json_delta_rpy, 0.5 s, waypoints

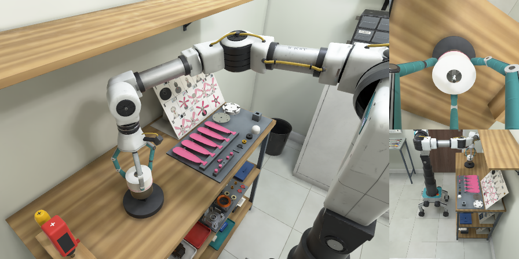R 561 153 929, 0 1 -100, 3 100 1, 77, tips 0 -45 199, 38 22 199, -39 23 199. Base. Camera 95 470 1544, 47 -63 -61, -80 -60 0

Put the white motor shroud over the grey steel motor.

{"arm": {"position": {"x": 0.2, "y": -0.6, "z": -13.1}, "rotation": {"roll": -0.4, "pitch": 0.0, "yaw": 0.0}, "grip": 0.35, "thumb": {"thumb_x": 0.0, "thumb_y": 13.8, "thumb_z": -1.5}, "index": {"index_x": -17.8, "index_y": -10.3, "index_z": -2.9}, "middle": {"middle_x": 18.6, "middle_y": -10.7, "middle_z": -3.0}}, "base": {"forward": -0.1, "left": -0.4, "turn_left": 0.0}}
